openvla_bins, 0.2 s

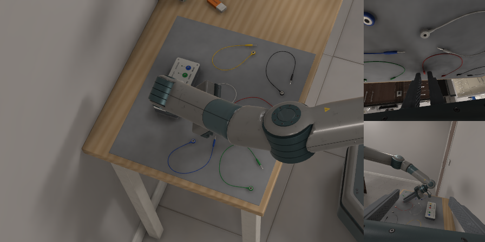R 118 -482 1443, -23 95 -19, -96 -19 21, 128. L 177 15 1538, 83 31 47, 9 -89 44, 17. Camera 1409, -10 -45 -89

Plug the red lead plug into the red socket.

128 128 128 128 128 128 255 129 129 129 128 128 128 34
